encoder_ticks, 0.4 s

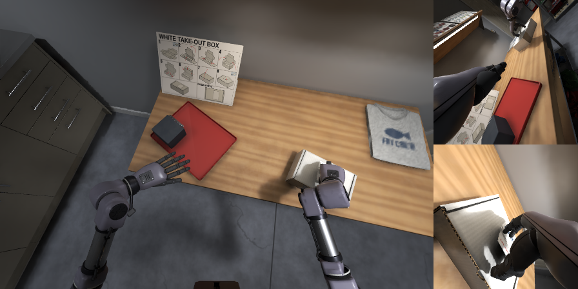R joints -23 23 120 -17 -72 22, 336 -458 98, -13 -44 -89, 96 -27 0, 74, tips 15 2 124, 24 90 126, 5 91 125, -11 40 66, -27 38 59. L joints -25 25 138 55 -60 -60, 354 197 143, 43 -14 -89, -30 91 -29, 29, tips 56 -104 74, 30 -143 97, 5 -153 102, -20 -144 97, -44 -122 85. Torso joints 601. Base. Head 0 69. Camera 216 -1 808, 36 0 -93, 0 -100 0
1789,2311,3414,1849,1223,2303,74,15,2,124,24,90,126,5,91,125,-11,40,66,-27,38,59,1766,2330,3617,2674,1363,1369,29,56,-104,74,30,-143,97,5,-153,102,-20,-144,97,-44,-122,85,601,0,0,2048,2048,2829

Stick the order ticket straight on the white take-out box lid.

1784,2306,3407,1857,1219,2296,84,15,2,124,27,109,122,5,92,125,-12,41,65,-27,38,59,1766,2337,3619,2675,1366,1374,29,56,-104,74,30,-143,97,5,-153,102,-20,-144,98,-44,-122,85,600,0,0,2048,2050,2829
